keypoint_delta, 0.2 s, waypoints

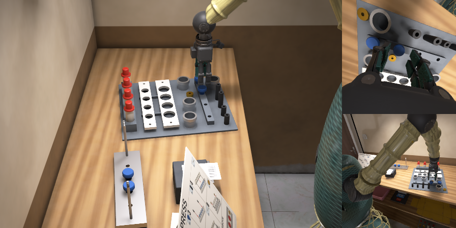R 111 983 1610, 0 100 0, 13 0 -99, 51. Base. Camera 1088, -1 59 81, 100 2 0

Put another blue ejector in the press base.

R500507500499499499500499499 B500500500
